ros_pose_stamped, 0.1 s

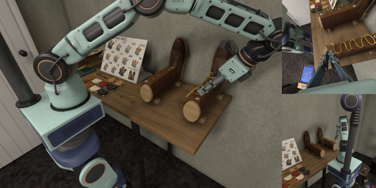R 401 -369 188, -2 60 -80, 100 1 -2, 6. Base. Camera -147 -558 534, 60 59 -54, 66 -75 -8
pose: {position: {x: 0.4013, y: -0.3688, z: 0.1876}, orientation: {x: -0.671, y: -0.672, z: -0.216, w: 0.228}}
gripper: {position: 0.0058}
base: {forward: 0.0000, left: 0.0000, turn_left: 0.000}

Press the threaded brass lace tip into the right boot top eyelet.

pose: {position: {x: 0.4013, y: -0.3688, z: 0.1867}, orientation: {x: -0.672, y: -0.671, z: -0.215, w: 0.228}}
gripper: {position: 0.0000}
base: {forward: -0.0001, left: 0.0000, turn_left: 0.000}
